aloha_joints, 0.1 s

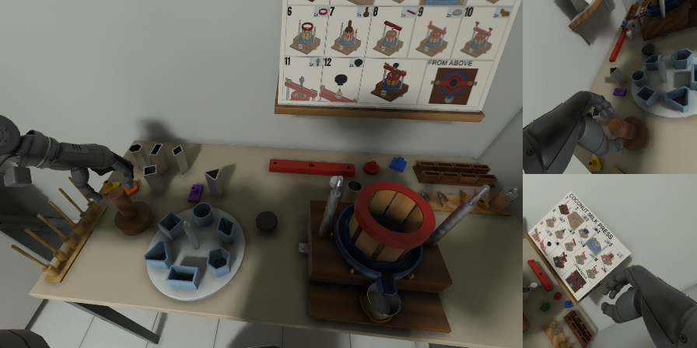R joints 102 37 -26 57 71 -100 -20, 588 -333 502, 21 15 -97, 79 56 26, 12, tips 14 33 124, 24 60 126, 6 61 125, -10 40 66, -21 39 60. L joints 107 106 -104 110 106 -58 -34, 343 468 143, -2 0 -100, -84 55 2, 50, tips 15 -15 125, 24 -79 126, 6 -80 125, -10 -40 66, -22 -39 60. Torso joints 250. Base. Head 18 43. Camera 109 26 578, 64 22 -74, 30 -95 -2
[1.863, 1.847, -1.817, 1.927, 1.847, -1.015, -0.590, 0.52, 0.015, -0.015, 0.125, 0.024, -0.079, 0.126, 0.006, -0.080, 0.125, -0.010, -0.040, 0.066, -0.022, -0.039, 0.060, 1.779, 0.640, -0.451, 0.999, 1.242, -1.748, -0.351, 0.13, 0.014, 0.033, 0.124, 0.024, 0.060, 0.126, 0.006, 0.061, 0.125, -0.010, 0.040, 0.066, -0.021, 0.039, 0.060, 0.250, 0.000, 0.000, 0.000, 0.309, 0.758]

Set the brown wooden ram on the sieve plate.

[1.861, 1.849, -1.816, 1.927, 1.844, -1.016, -0.592, 0.52, 0.015, -0.014, 0.124, 0.024, -0.080, 0.126, 0.006, -0.080, 0.125, -0.011, -0.040, 0.066, -0.021, -0.039, 0.060, 1.779, 0.640, -0.451, 1.000, 1.242, -1.748, -0.350, 0.13, 0.015, 0.033, 0.124, 0.024, 0.060, 0.126, 0.006, 0.061, 0.125, -0.010, 0.041, 0.066, -0.021, 0.039, 0.060, 0.250, 0.000, 0.000, 0.000, 0.308, 0.759]
